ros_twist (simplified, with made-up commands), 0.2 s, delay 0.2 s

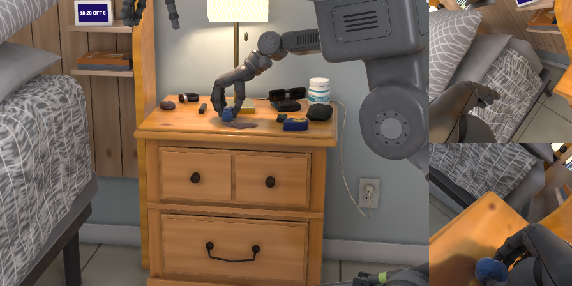R 594 -363 23, 11 5 -99, 88 47 12, 18, tips 15 25 125, 22 59 126, 4 58 126, -13 53 122, -27 54 109. L 599 -57 307, 0 0 -100, -100 0 0, 96, tips 15 12 123, 21 -106 124, 4 -106 125, -13 -107 122, -28 -104 102. Camera -396 1256 549, 51 -80 -31, -84 -53 0

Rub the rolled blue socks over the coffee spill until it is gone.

right_twist: {linear: {x: -0.166, y: -0.063, z: 0.001}, angular: {x: 0.00, y: 0.00, z: 0.00}}
right_gripper: {position: 0.003}
right_thumb: {thumb_x: 0.000, thumb_y: 0.000, thumb_z: 0.000}
right_index: {index_x: 0.000, index_y: 0.000, index_z: 0.000}
right_middle: {middle_x: 0.000, middle_y: 0.000, middle_z: 0.000}
right_ring: {ring_x: 0.000, ring_y: 0.000, ring_z: 0.000}
right_little: {little_x: 0.000, little_y: 0.000, little_z: 0.000}
left_twist: {linear: {x: -0.003, y: -0.004, z: 0.002}, angular: {x: 0.00, y: 0.00, z: 0.00}}
left_gripper: {position: 0.096}
left_thumb: {thumb_x: 0.000, thumb_y: 0.000, thumb_z: 0.000}
left_index: {index_x: 0.000, index_y: 0.000, index_z: 0.000}
left_middle: {middle_x: 0.000, middle_y: 0.000, middle_z: 0.000}
left_ring: {ring_x: 0.000, ring_y: 0.000, ring_z: 0.000}
left_little: {little_x: 0.000, little_y: 0.000, little_z: 0.000}
